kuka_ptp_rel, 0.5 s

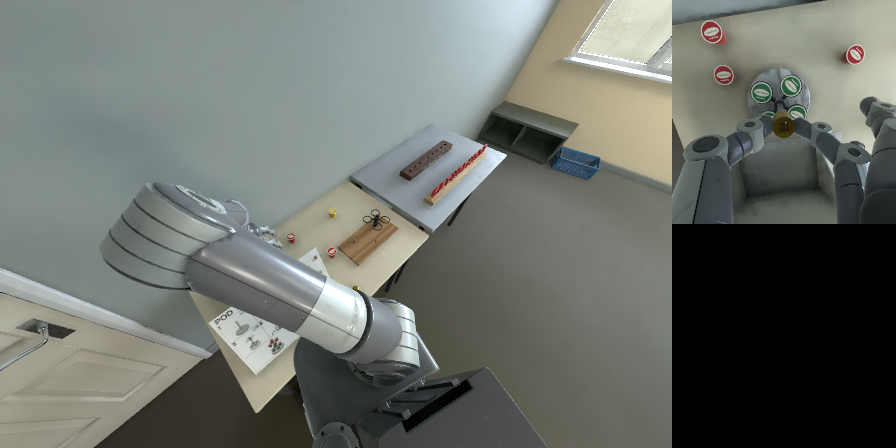R joints -60 43 -40 111 34 33 68, 572 225 1057, 22 -2 -98, 12 -99 5, 19, tips 0 -23 175, 30 94 176, 0 19 177, -30 95 176. Torso joints 954. Base. Camera 9 126 1817, 57 -26 -78, -41 -91 0

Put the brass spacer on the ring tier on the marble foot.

PTP_REL {A1 5.03, A2 5.00, A3 6.59, A4 -0.99, A5 6.31, A6 -6.50, A7 -2.55}
GRIP(4.7)
